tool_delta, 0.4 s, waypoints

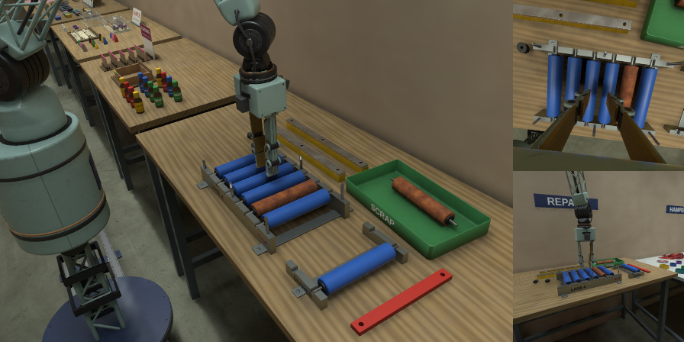R -32 603 987, -1 100 1, 49 1 -87, 44. Base. Camera 715, -5 54 84, 100 10 0

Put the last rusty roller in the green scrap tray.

R500584508499500499500 B500500500
